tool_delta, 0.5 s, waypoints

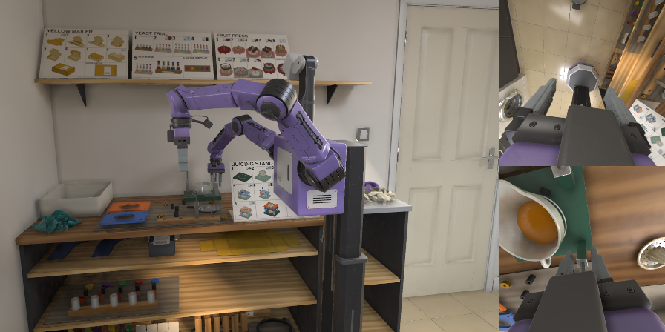R -190 478 2088, 0 100 0, 98 0 18, 34. L -217 209 1202, 0 100 0, -19 0 98, 94. Base. Camera 1417, 0 17 98, 100 0 0

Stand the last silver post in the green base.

R500500443499500501500 L500500500 B500500500
